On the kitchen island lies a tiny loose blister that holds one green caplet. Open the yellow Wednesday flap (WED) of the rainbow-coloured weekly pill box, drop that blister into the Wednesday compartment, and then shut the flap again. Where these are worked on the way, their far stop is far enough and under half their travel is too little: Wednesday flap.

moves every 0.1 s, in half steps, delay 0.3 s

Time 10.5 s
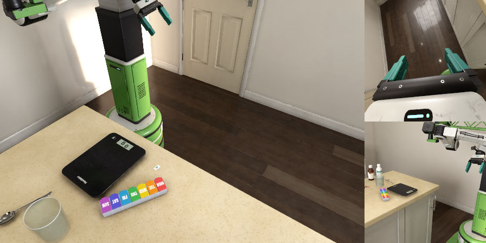C541 R480590502560571464434518427094e442529443

hold
Re503510498
Re508526493
Re510538494
R500502500500500500460e510542490
R508510498505504502460e508538489
R516522496512508505460
R532542491523516508467
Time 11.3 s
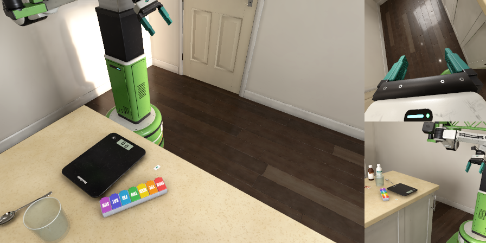C541 R480590502560571463434518427094e444533442

R544562489531522510500
R556576481539526513500
R561584473544528514500
R563586456547528515500
R561584441546526513500e462612436
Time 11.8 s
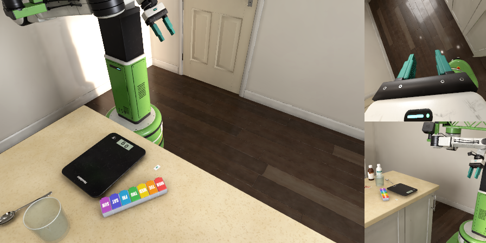C541 R488601500550581470424526441045e445545437

R550572422541522512500e448600428
R538560403534518508500
R519538386524514503500
R504522379515510498500
R490508375509506495500
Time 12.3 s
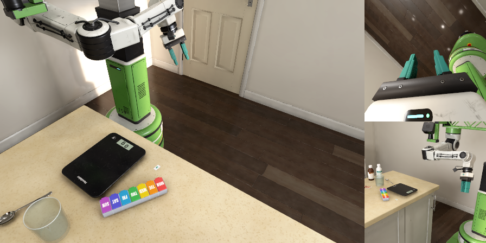C541 R502622484535593495410532472043e437571421

R480500374503506494500
R471492374497506495500
R467488374494506494500
R462486375492508493500
R460486376491510491500
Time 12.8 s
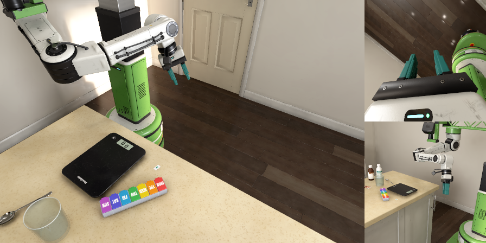C541 R501626452537593502409537483043e417579402

R459484376489510492500
R458484375488512495500
R458486375488514495500
R458490375488516495500
R457492373486520496500
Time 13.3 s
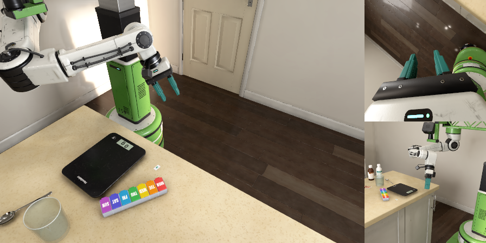C541 R491622419543590491410542487043e394578389

R457494373485524497500
R457500373483528498500
R459506372483532498500
R463520372482538501500
R470534380481542504500
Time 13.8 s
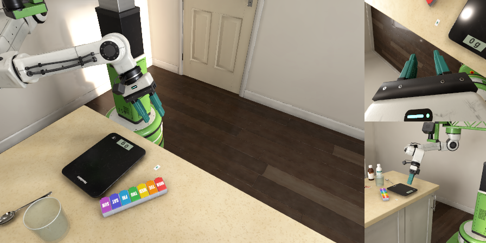C541 R479620386543586473410544498043e375575383

R482556407486536503500
R495570438494526501500
R502566467498514501500
R506544485500506500500
R503522496
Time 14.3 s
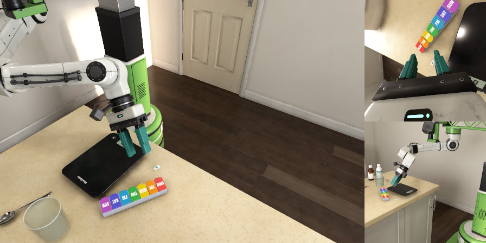C541 R471629357529581450412544520043e371576383

hold
hold
R501500502
hold
R503504498
R508514493
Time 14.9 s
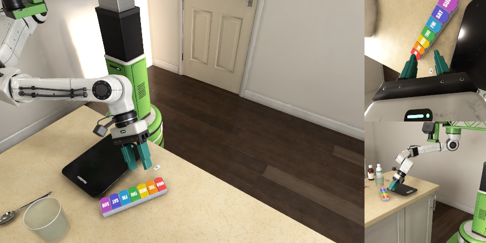C541 R472637353527581448413544524043e374581384

R514526488
R518538483
R519536480
R514530483
R511518487
R508510489
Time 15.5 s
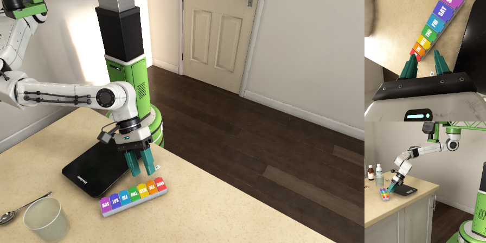C541 R474641352527581449413544524043e377584385

R505504493499500503500
R503504496498500505500
R502506499497500506500
R500510500498500505500
R500510500499498510500
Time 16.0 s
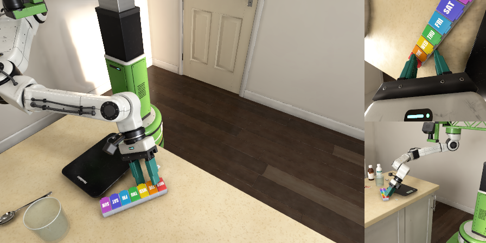C541 R477647348527581449413544524043e380586386

R500506500496498518500
R500506500494498526500
R500504500493496529500
R500500500495494524500
R500494500497494515500
